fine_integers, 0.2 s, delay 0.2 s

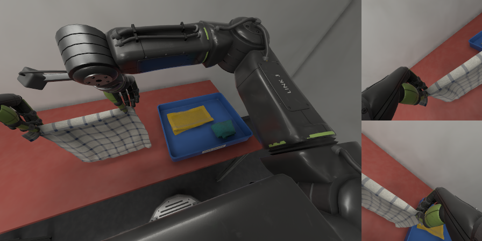R 418 69 325, -1 0 -100, 100 1 -1, 0, tips 15 37 124, 21 49 125, 5 50 125, -13 47 121, -28 49 109. L 413 314 323, -1 1 -100, -100 -2 1, 0, tips 16 -39 125, 23 -51 126, 4 -48 125, -13 -47 122, -27 -49 110. Base. Camera 95 -20 608, 59 -19 -78, -30 -96 0
41757,6941,32514,-22037,-22336,57,0,1502,3734,12408,2112,4947,12519,482,5027,12501,-1278,4672,12120,-2783,4853,10908,41311,31415,32311,-22391,22005,261,0,1619,-3869,12518,2300,-5100,12586,446,-4813,12536,-1277,-4708,12172,-2712,-4922,10959,0,0,0

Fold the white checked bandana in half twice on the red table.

41772,6933,32488,-22036,-22328,56,0,1764,5777,11595,1976,3818,12022,443,4548,12285,-1278,4668,12121,-2778,4912,10905,41318,31405,32248,-22391,22010,273,0,1751,-6208,11582,2019,-3869,12074,481,-4209,12194,-1276,-4730,12171,-2710,-4960,10957,0,6,0
